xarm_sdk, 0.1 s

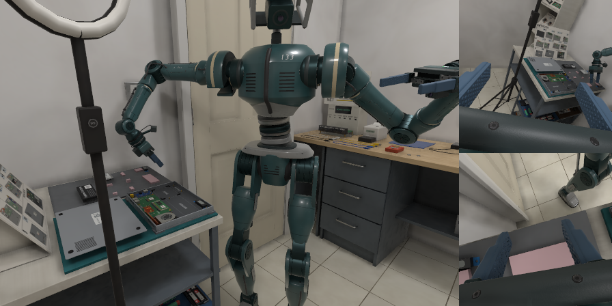R 158 -495 888, -48 30 -82, 55 84 -1, 66. L 307 372 1216, 51 -85 -15, -84 -53 11, 110. Base. Camera 1044 243 1234, -88 -38 -27, -39 92 -2
right.set_servo_cartesian([158.3, -494.9, 887.7, -179.2, -34.4, 146.4])
right.set_gripper_position(507)
left.set_servo_cartesian([306.8, 372.0, 1216.4, 143.3, -79.4, -21.6])
left.set_gripper_position(850)
base.move(0.0, 0.0, 0.0)

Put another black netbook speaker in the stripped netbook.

right.set_servo_cartesian([131.6, -540.7, 882.7, -179.2, -34.4, 145.9])
left.set_servo_cartesian([306.9, 372.0, 1216.4, 143.3, -79.3, -21.7])
base.move(0.0, -0.2, 0.0)
